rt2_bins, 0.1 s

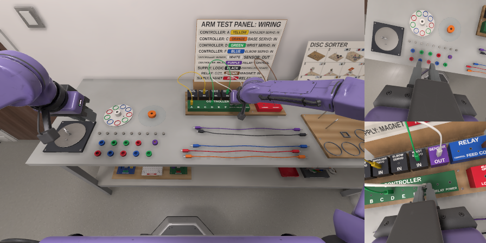R 665 -259 69, 56 -1 -83, -1 -100 0, 11. L 421 291 245, 37 0 -93, 0 -100 0, 21. Head 0 52. Camera 124 0 595, 62 0 -78, 0 -100 0

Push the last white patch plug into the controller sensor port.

0 128 128 126 128 128 128 255 128 128 128 128 128 128 198 128 128
